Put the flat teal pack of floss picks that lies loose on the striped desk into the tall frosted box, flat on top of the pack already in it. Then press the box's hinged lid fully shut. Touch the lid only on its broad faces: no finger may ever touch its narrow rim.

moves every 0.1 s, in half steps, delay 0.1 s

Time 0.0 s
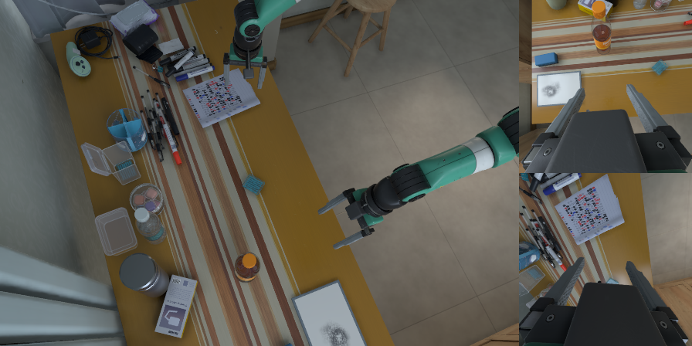C569 R504746410499600499600501497080e542636418 L558744307455588483464500593080e637665338

hold
R500502497499498502500
R496504485495492504500
R493510465490478507500
R490516439483464513500
R490518416479450519500e557558492
R491514400476440527500e569564493
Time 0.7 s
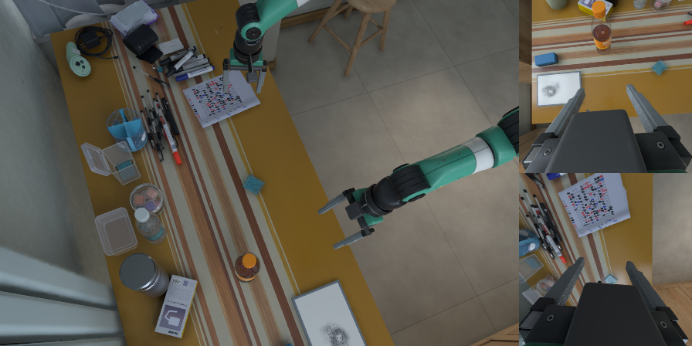C569 R503747404495600493600505508080e544639418 L558745308455588483464500593080e637665338

R495506395473436530500e574562497
R502498402475440531500e572558500
R506492418477448528500e564546504
R507492443485464521500
R505494466491478513500
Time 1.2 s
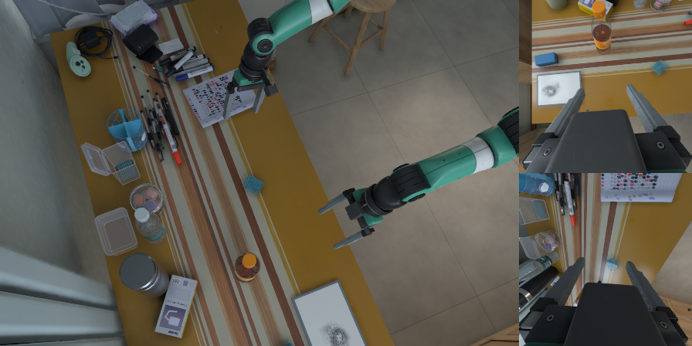C569 R503748386484595474587527542080e556650417 L558745307455588483464500593080e637665338

hold
hold
hold
hold
R503494485496492505460 L500492470488494503486
R506488468491480513460 L500482436474488508500
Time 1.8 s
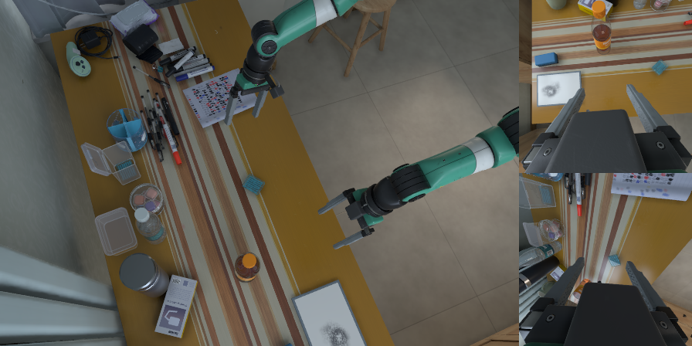C569 R503747383482594470583531547080e560652417 L558745307455588483464500593080e637665338

R517476443485462524460 L496460390451482519500
R525466424482448534462 L488436363437480528500
R536452413479440542500 L478412368430488538500
R543440410477436548500 L466396391431500544500
R551428413476436550500 L452396443440520545500
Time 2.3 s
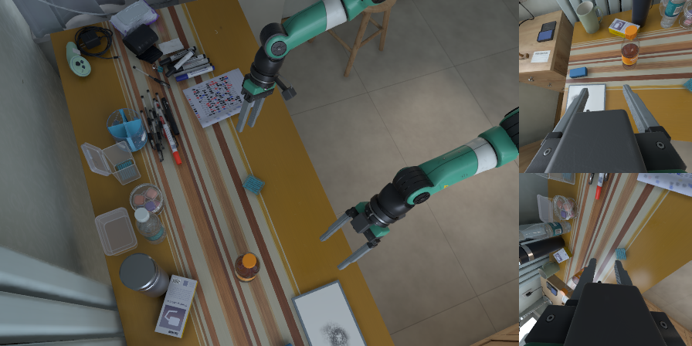C569 R506743373477587458564547561032e569657419 L556737289449573455454521586066e638665339

R557420418477438552500 L443408493454536543500
R565410424477440555500 L440432555477552542500
R572402429478442558500 L444456600495564538500
R579392436476442560500 L463486632507570528500
R584384442475444561500 L482512647512574511500
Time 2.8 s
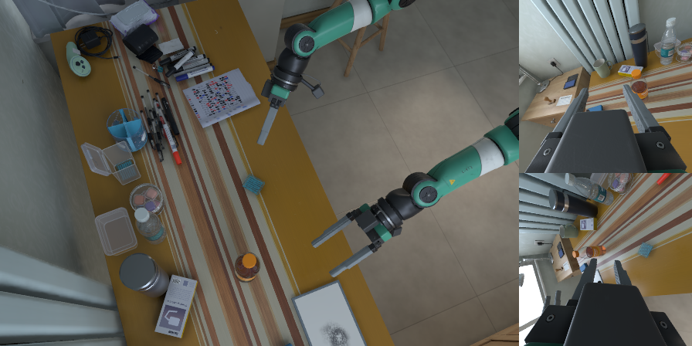C569 R517728358471571435517570569032e585663424 L546721287422541453464532588066e642665341

R590376452477446562500 L510544653516572492500
R594370459477450562500 L537576650517568473500
R596366466477454562500 L566600637518560459500
R596366473475456561500 L587614622519554447500
R597364482475460561500 L609618604519544440500
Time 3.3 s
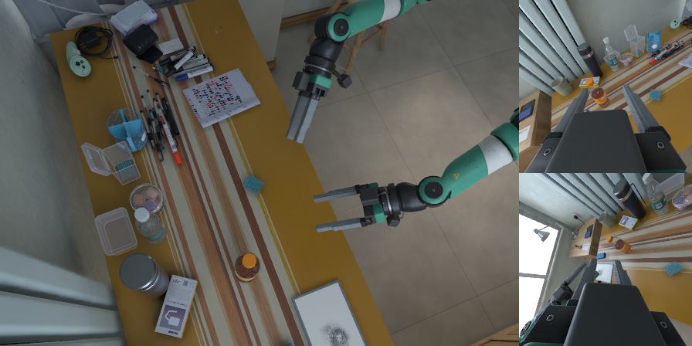C569 R533705348473549417464575556032e601665431 L547728315411546495507523597066e645664343

R595368488475464558500 L620616587517536436500
R584384494478470551500 L616598565514526441500
R567408497483478540500 L599576545509518450500
R541440498488486526500 L565548523506510468500
R523468499 L536526511
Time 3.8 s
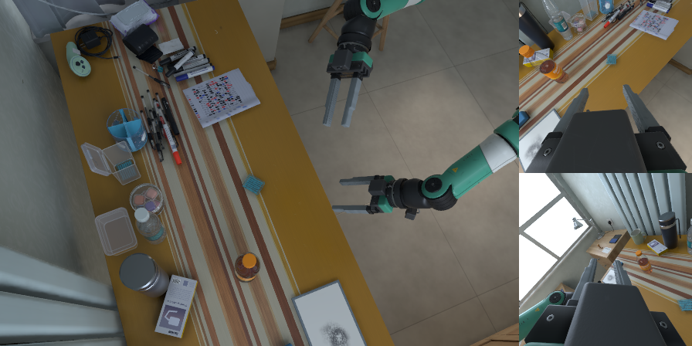C569 R550682346479527406429562534032e613663439 L568748331436574521535504594066e646664345

R508486499 L515510503
L504502501500502497500
hold
hold
hold
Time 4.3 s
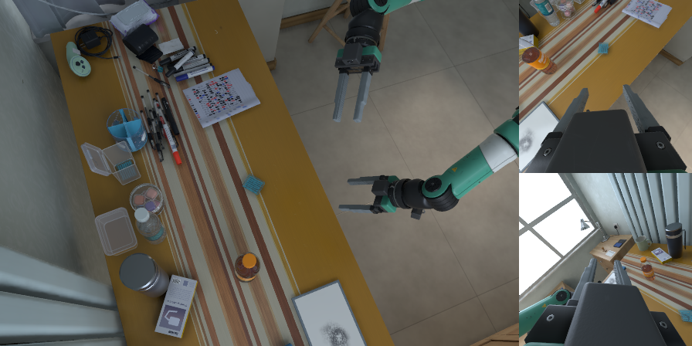C569 R553677346480523405424558530032e614663441 L572752333443579523537500593066e646664345

hold
B507496497
B518489491
B531480484
B541473479
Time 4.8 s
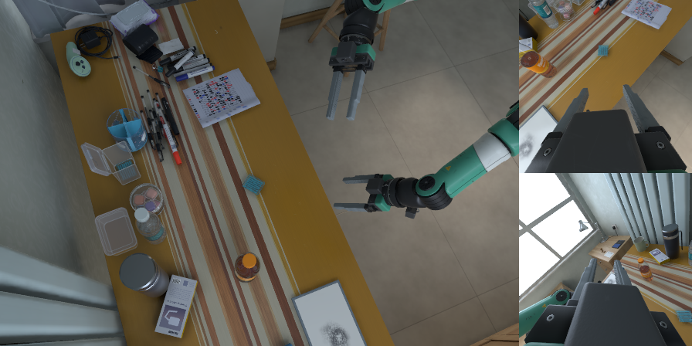C569 R548677348479523405425558531032e612663441 L567752334443579524539500592066e643664345

B549468476
B552465474
B552465474
B548468476
B541474480
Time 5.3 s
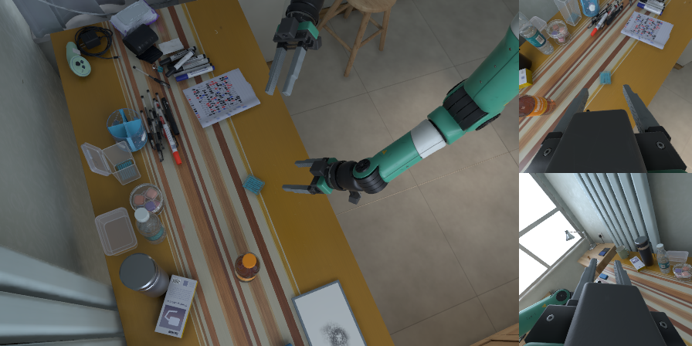C569 R516677361471523407428558537032e589663448 L533752346445579529547500588066e611664350

B530481485
B517489491
hold
hold
hold
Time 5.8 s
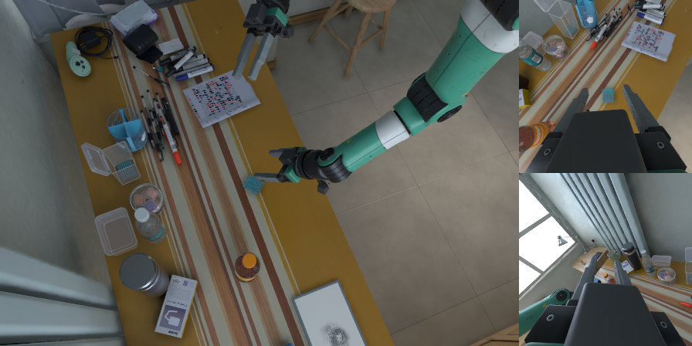C569 R502677368467523408429558540032e576663453 L519752352447579531550500586066e594664354

hold
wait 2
R500506500e500506500 L500506500e500506500
R500518500e500518500 L500518500e500518500
R500536500e500536500 L500536500e500536500
R500552500e500550500 L500552500e498550499
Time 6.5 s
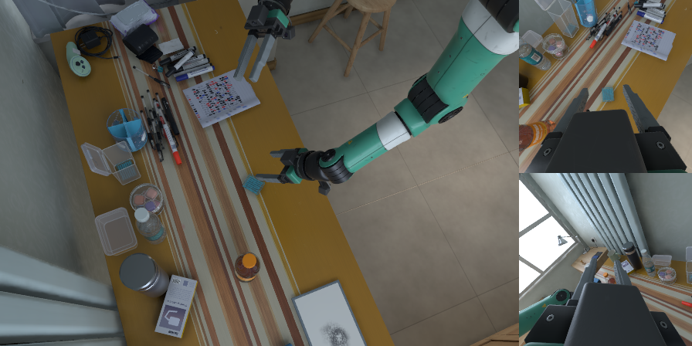C569 R502679368467523408429558540032e576664453 L520753352447579531550500587066e594665354

R500568500e500558500 L500568500e492558497
R500570500e500560500 L500570500e492560497
R500568500e500560500 L500568500e495560496
R500562500e500560500 L498562499e498560499
R500560500e500560500 L500558500e500560500
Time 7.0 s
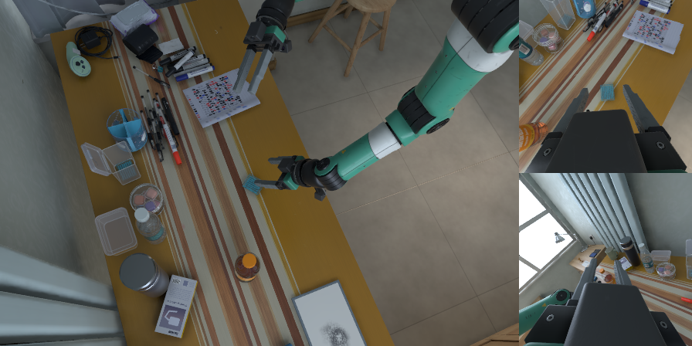C569 R502691368467523408429558540032e576674453 L520765352447579531550500587066e593675353

R500558500e500560500 L500558500e502560501
R500558500e500560500 L500558500e500560500
R500560500e500560500 L500560500e500560500
R500560500e500560500 L500560500e500560500
R500560500e500560500 L500560500e500560500
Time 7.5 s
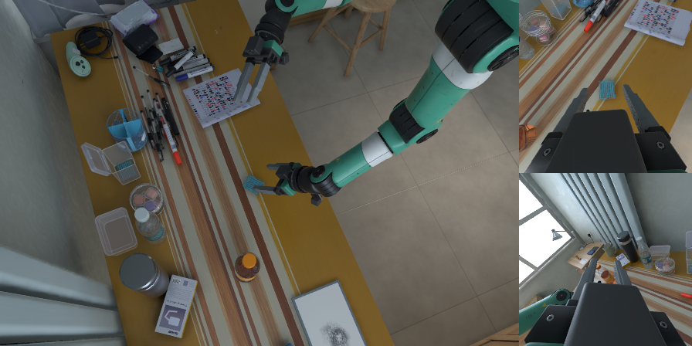C569 R502702368467523408429558540032e576685453 L520776352447579531550500586066e593686353

R500554500e500560500 L500556500e503560502
R500544500e500558500 L500546500e509558504
R500530500e500542500 L500530500e509542504
hold
hold
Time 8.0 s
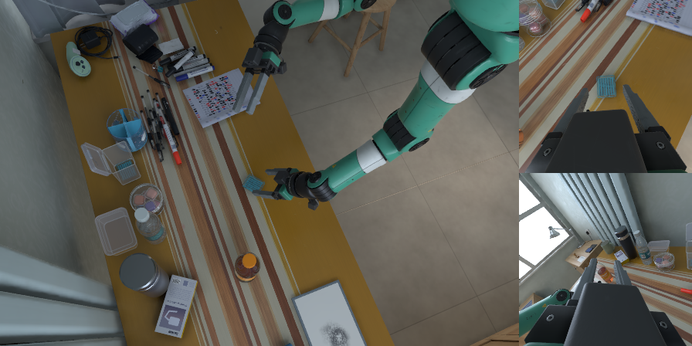C569 R502711368467523408429558540032e576696453 L520785352447579531550500587066e594697354

hold
hold
L495520504
L490540507
L485558511
L483566510
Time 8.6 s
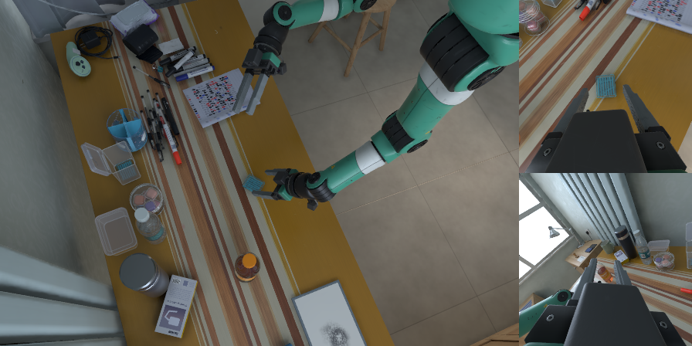C569 R502712368467523408429558540032e576697453 L519788352447579531550500586066e593698353

L487558508
L492544504
L498526503
L500514500
hold
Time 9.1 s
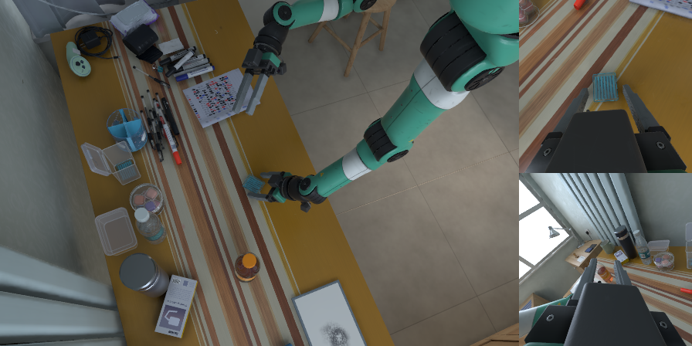C569 R502712368467523408429558540032e576697453 L517798354446579531550500587066e583699348

L500502500501500498496
L500502500
hold
L500502500500500500496
hold
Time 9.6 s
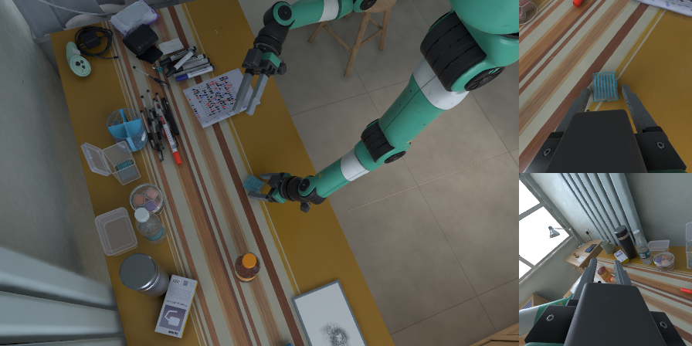C569 R502712368467523408429558540032e576697453 L517799354447579531550499587062e581699347

L500500500500500500496
hold
L500500500500500500496
hold
L500500500500500500496
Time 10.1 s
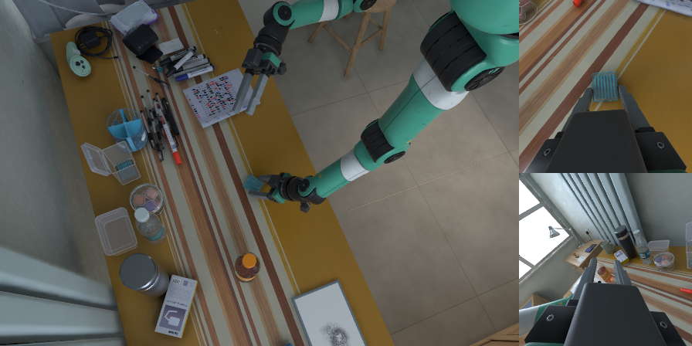C569 R502712368467523408429558540032e576697453 L517799354447579531550500587050e581699347

L500500500
L500500500500500500496
hold
hold
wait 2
L500484500
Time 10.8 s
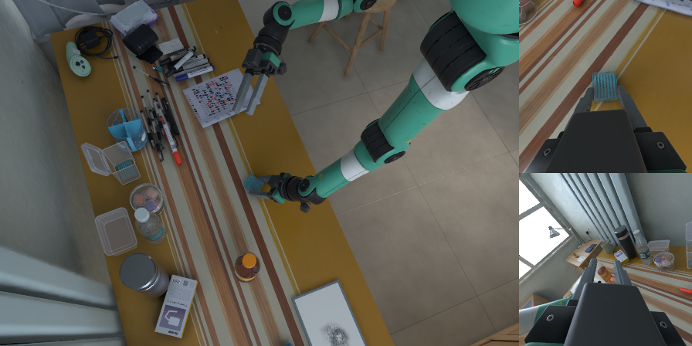C569 R502712368467523408429558540032e576697453 L517799354447579531550500587045e581699347

L497466500500502500500
L492438504500504503500
L487416508504508505500
L479396512507516510500
L474386516514524515500
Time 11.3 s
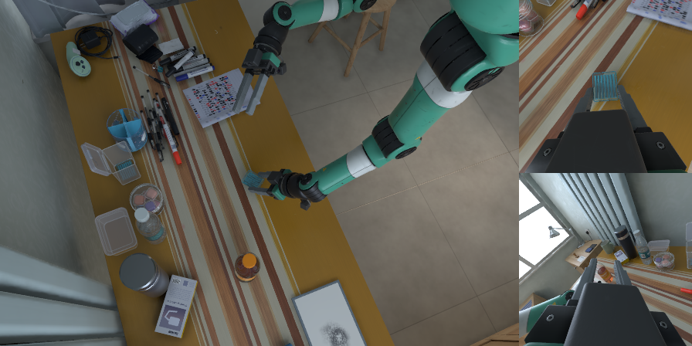C569 R502712368467523408429558540032e576697453 L515790355447578533552500585045e588699350

L467382518516534522500
L464384519517540527500
L464388516515542533500
L465392511515544538500
L470396508514542542500
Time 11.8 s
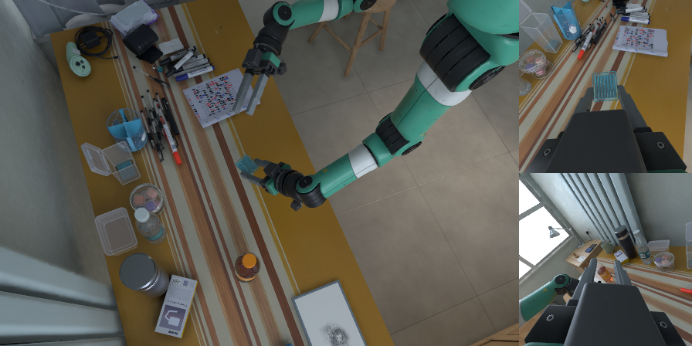C569 R502712368467523408429558540032e576697453 L509768358445566551569502572045e590699352

L472400502513540544500
L477402498510538547500
L480404493509534549500
L484404491508532550500
L489406487507530552500
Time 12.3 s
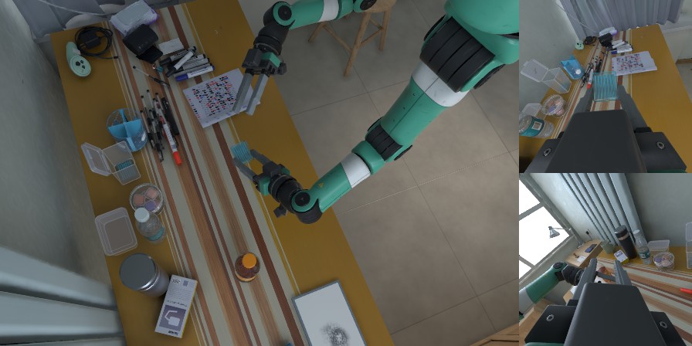C569 R502712368467523408429558540032e576697453 L505749358444546569583520553045e584699348

L492406487504526555500
L497406488504524555500
L500406490503522557500
L504406495503520554500
L506418499501516546500
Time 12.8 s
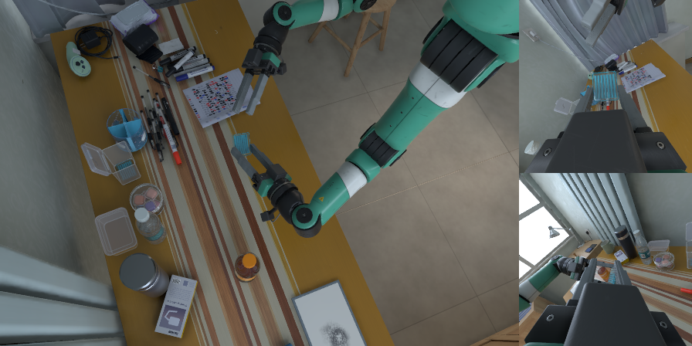C569 R502712368467523408429558540032e576697453 L503732355445524580578548540045e580699345

L505436504501512536500
L505460504
L503478502501504513500
hold
hold
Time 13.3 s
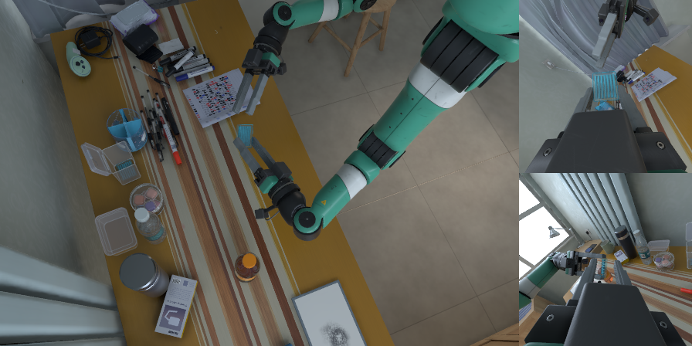C569 R502712368467523408429558540032e576697453 L504721356447513583570562535045e579699344

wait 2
B502501499
B510502495
B521503490
B534504484
B544505479
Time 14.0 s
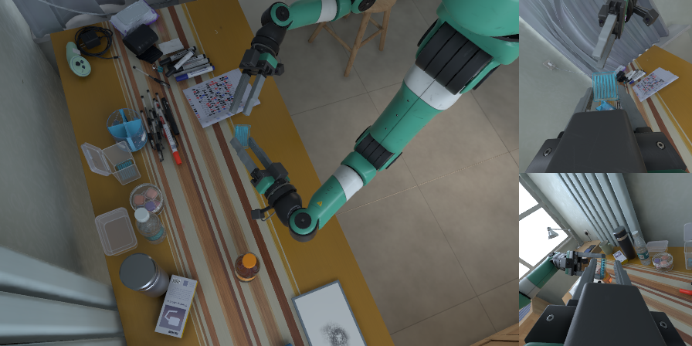C569 R499712367466523409430558541032e574697451 L501721355448513584570562534045e575699342

B554506474
L497500500 B561507471
B566507469
B569508467
B571508466
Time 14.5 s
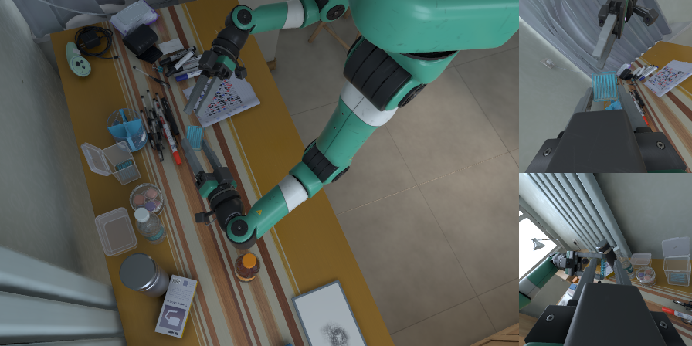C569 R470712365458523412434558547032e552697442 L471721353455513589573562528045e544699333

B570508466
B567507468
B561507471
B555506474
B546505478
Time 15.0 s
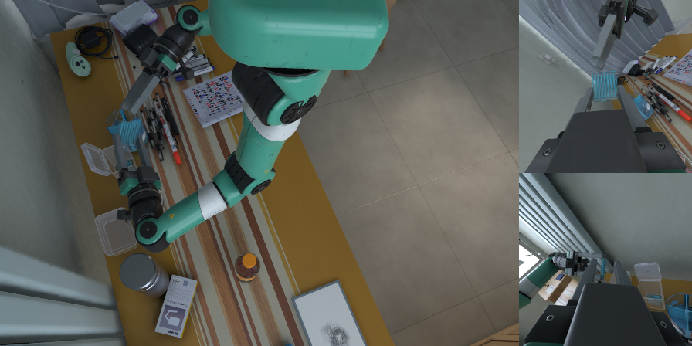C569 R434712367448523418439558554032e524697434 L433721355466513593576563519045e503699326

B536504482
B525503488
B513502494
hold
hold
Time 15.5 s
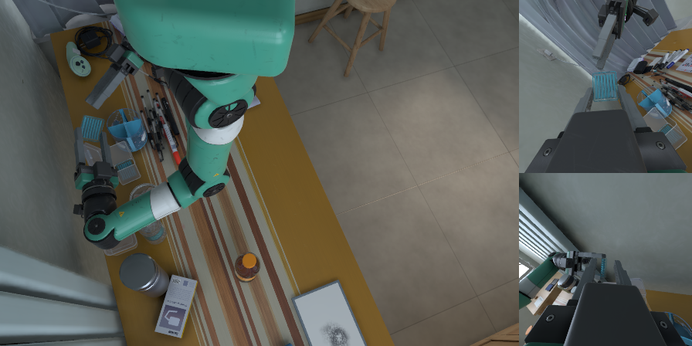C569 R416712369444523421443558558032e510697431 L414721357471513595577563515045e483699325

hold
hold
hold
R500502497
R498506489
R494514478
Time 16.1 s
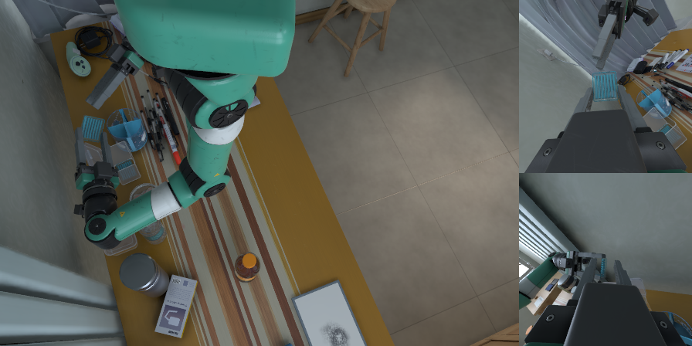C569 R417712369444523421443558558032e511697431 L415721357471513595577562515045e484699325

R490522466
R486526458500500503500
R487526461
R489522467
R493514480500500500500
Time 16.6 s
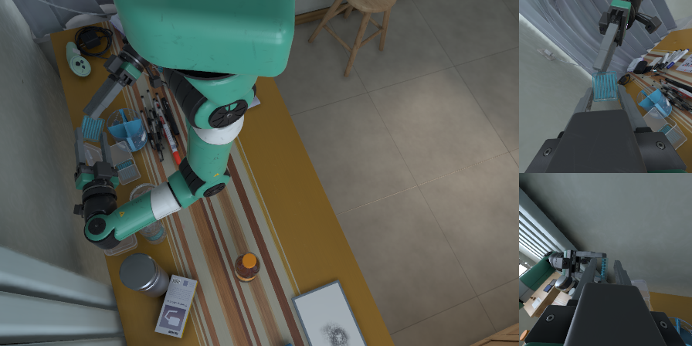C569 R415715363444523421442558558032e507698432 L415721357471513595577562515045e484699325

hold
hold
R501502498500500500497
hold
hold
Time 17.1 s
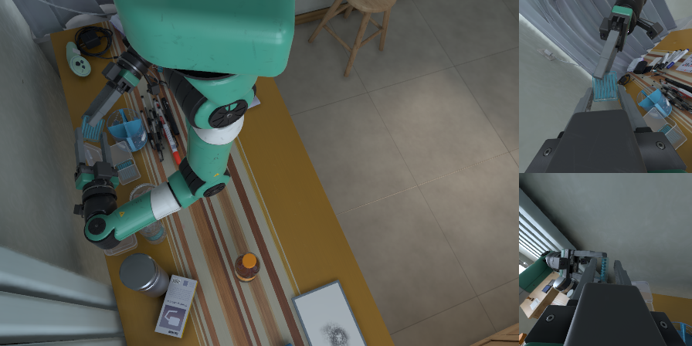C569 R414717360443523421442557558032e505698432 L415721357471513595577562515045e484699325

R500500500500500500497
R498500499500500500497
hold
R498500499500500500497
R500500500
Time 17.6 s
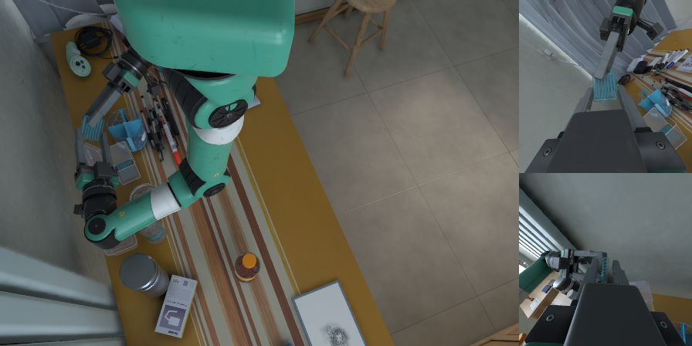C569 R414717360443523421442557558023e505698432 L415721357471513595577562515045e484699325

R500500500500500500497
hold
R500500500500500500497
hold
R500500500500500500497
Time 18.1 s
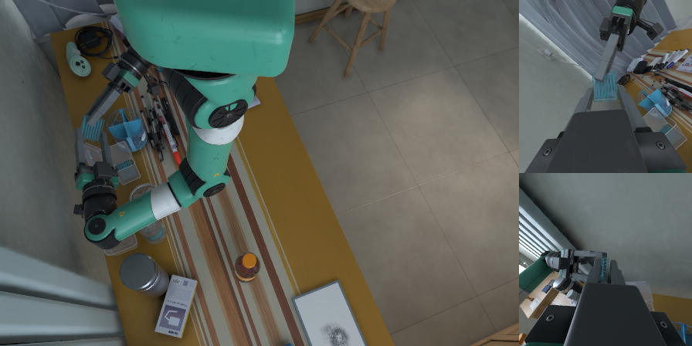C569 R414717360443523421442557558017e505698432 L415721357471513595577562515045e484699325

hold
R500500500500500500497
hold
R500500500500500500497
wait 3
L500500500500500500519
hold
hold
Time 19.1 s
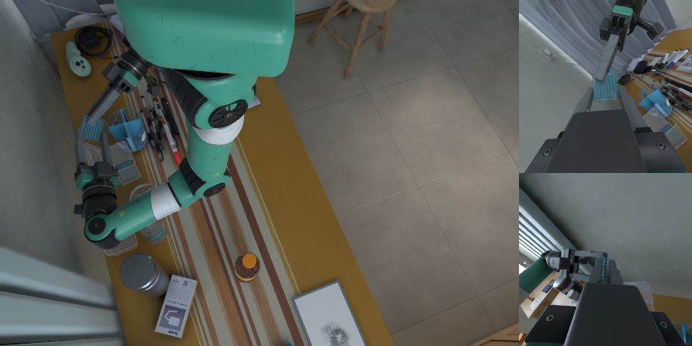C569 R414717360444523421442557558012e505698432 L415721357471513595577562515045e484699325

hold
hold
hold
R500502500 L503498492500500500516
R500502500501500498500 L505498479
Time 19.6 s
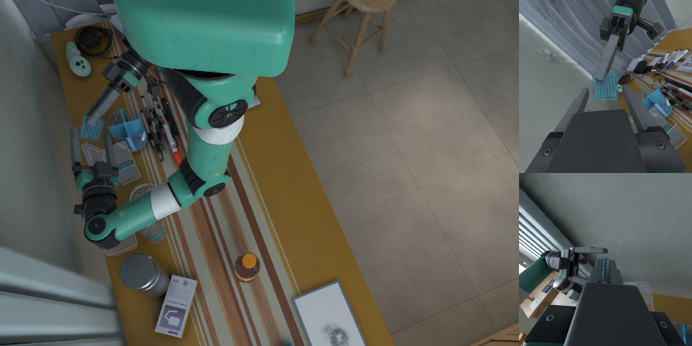C569 R414717360444523421442557558012e505698432 L415721357471513595577562515064e484699325

R503516502505498496500 L509498464
R505536504515498493500 L509504454500500497500
R510568507525496489500 L504516454497500490500
R513598509538496485500 L498534459494498481500
R516618509545494483500 L491554464491498471500
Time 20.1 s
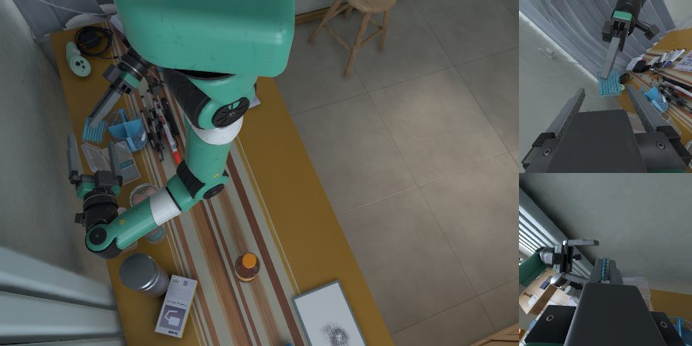C569 R414722361445529421443556560012e505698432 L416722351471514595577562515080e482699323

R515628511549494484500 L488572469487496463500
R513624512548494485500 L488584469483496455500
R509610511543496489500 L490592470482496450500
R506592512537498493500 L496598472479496447500
R501574508531498495500 L500598473477496446500
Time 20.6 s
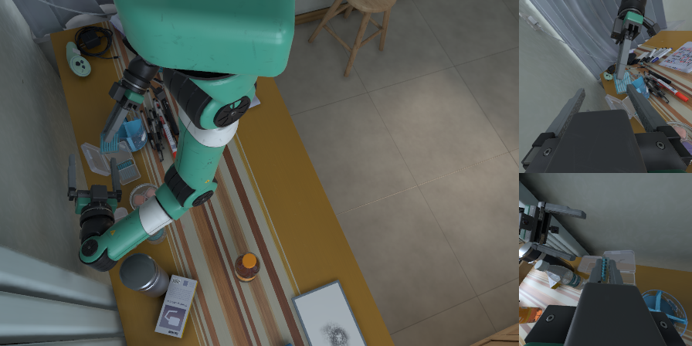C569 R417744362452555432445542572012e501699431 L414735345474527593589543513080e476698319

R499558504524498498500 L507596473474498447500
R496546502517498497500 L513592472474498447500
R494534501511498498500 L516582475475498452500
R494524501 L516566477478498462500
R497514500 L512546484483500473500
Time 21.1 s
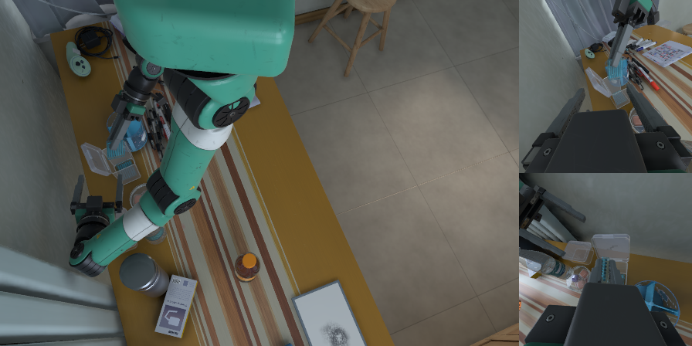C569 R417756363454566441445531577012e496699429 L416752340485547587599511510080e468695314

R498506499503500500500 L507526490
hold
hold
hold
R500500500
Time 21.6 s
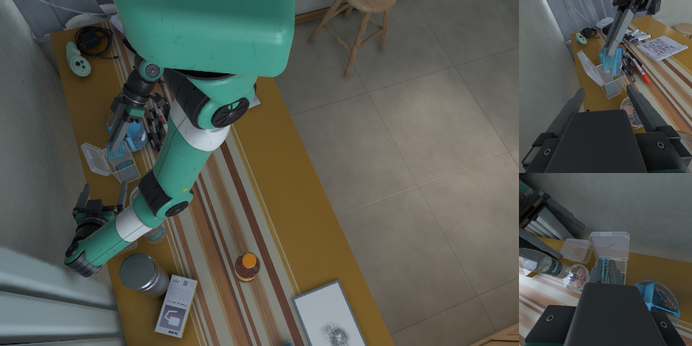C569 R416758363454568442445530578012e495699428 L417758338492555583600500510080e466694313

hold
R501506498501500498500
R501516496503500492500
R501532491508500486500
R501546488510500480500
R501558486512502477500
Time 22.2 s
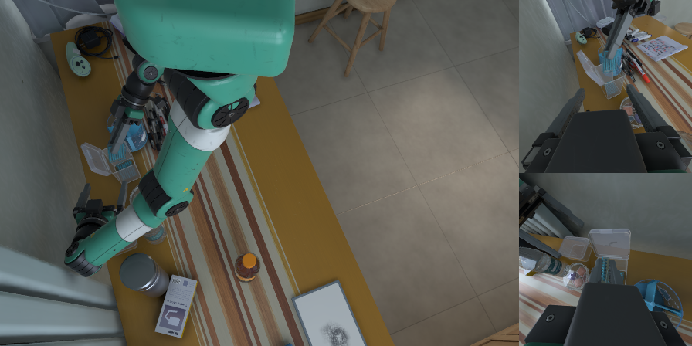C569 R417760362457571443446530579012e494699428 L417758338492555583600500510080e466694313

R501564486514502473500
R499566487514500473500
R499566487514500473500
R498566489513500475500
R500566490513500479500
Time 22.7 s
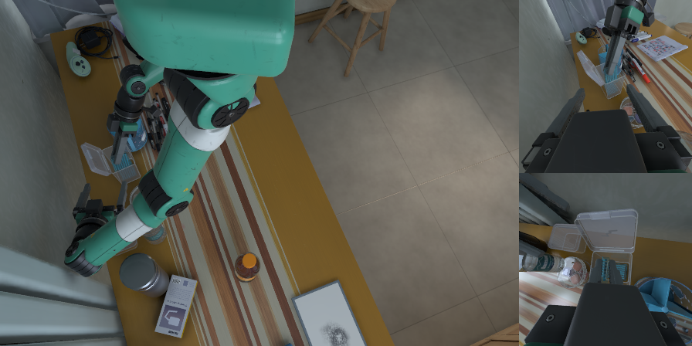C569 R416773360470581450452532582012e484698421 L417758338492555583599500510080e466694313

R498562493509500484500
R500556497507500490500
R501548498
R500538500502500497500
R500528500
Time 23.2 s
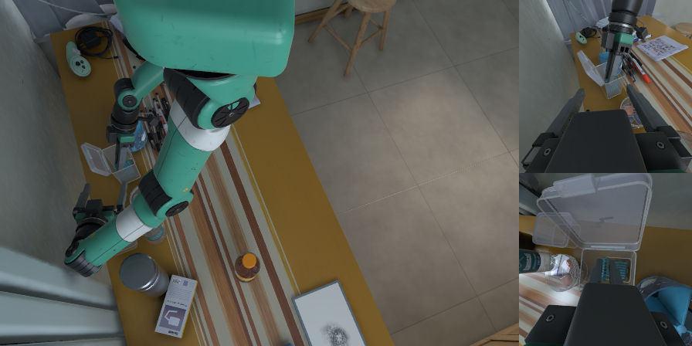C569 R416784359477586455455532583012e473695414 L417758338492555583599500510080e466694313

hold
hold
hold
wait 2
R500500500500500500506
hold
